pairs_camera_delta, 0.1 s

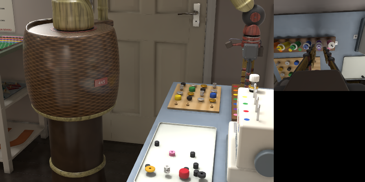R 431 -17 1471, 0 94 34, -23 33 -92, 29. Base. Camera 608, -1 -94 -34

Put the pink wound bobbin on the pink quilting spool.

position x=-30 y=-18 z=-26 rotation rx=+0.0 ry=+0.0 rz=+0.0 grip=+3 | base forward=+0 left=+0 turn_left=+0.0
